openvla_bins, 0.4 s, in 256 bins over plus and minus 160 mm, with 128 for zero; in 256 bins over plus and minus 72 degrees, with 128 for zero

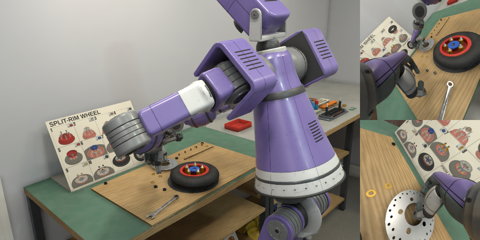R -110 197 1654, 5 95 31, -98 -1 19, 19, tips 17 22 107, 17 69 107, 6 43 70, -10 40 62. L -83 185 1341, 4 95 31, 24 29 -93, 13, tips 17 -27 107, 17 -67 108, 7 -44 74, -10 -40 66. Base. Camera 709, -5 -95 -31

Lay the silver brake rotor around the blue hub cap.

134 96 106 127 125 128 12 128 129 127 128 128 128 128 128 126 128 129 126 128 128 128 128 128 128 35 128 128 128 128 128 128 128 128 128 128 128 128 128 128 128
